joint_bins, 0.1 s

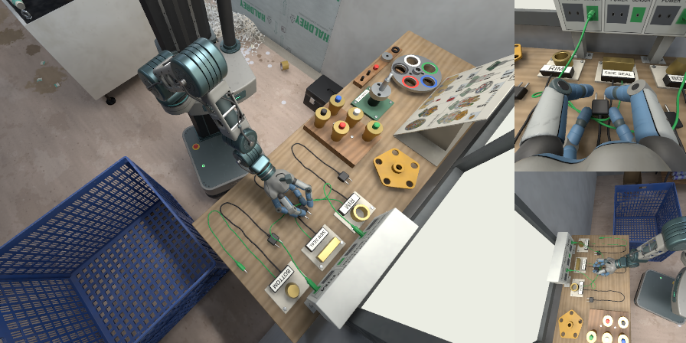R joints 49 -74 45 117 -1 -45 133, 674 123 52, 79 40 -47, 2 -78 -62, 45, tips 0 -29 157, 24 0 155, 0 35 158, -35 0 158. Torso joints 567. Base. Camera 798 -79 834, -36 14 -92, 41 91 -2

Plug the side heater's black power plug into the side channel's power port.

128 128 124 129 128 131 128 70 128 128 128 128 128 128 128 127 128 129 128 128 128 128 128 128
